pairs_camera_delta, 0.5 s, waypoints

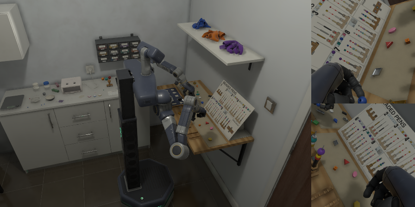R 277 105 1599, 0 82 57, 70 -41 59, 13, tips 17 27 106, 18 66 108, 6 43 74, -10 40 66, -21 39 59. L 276 -44 1957, 0 82 57, -91 -23 34, 3, tips 17 -33 106, 18 -59 108, 7 -44 68, -10 -41 61, -21 -40 55. Base. Camera 2062, 0 -82 -57

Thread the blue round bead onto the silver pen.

R: position x=+0 y=+0 z=+0 thumb thumb_x=+0 thumb_y=+0 thumb_z=+0 index index_x=+0 index_y=+0 index_z=+0 middle middle_x=+0 middle_y=+0 middle_z=+0 ring ring_x=+0 ring_y=+0 ring_z=+0 little little_x=+0 little_y=+0 little_z=+0 | L: position x=-22 y=+37 z=-118 rotation rx=-0.3 ry=-0.2 rz=+0.0 grip=-2 thumb thumb_x=+0 thumb_y=-1 thumb_z=-1 index index_x=+0 index_y=+2 index_z=+0 middle middle_x=+0 middle_y=+0 middle_z=+1 ring ring_x=+0 ring_y=+0 ring_z=+0 little little_x=+1 little_y=+1 little_z=+1
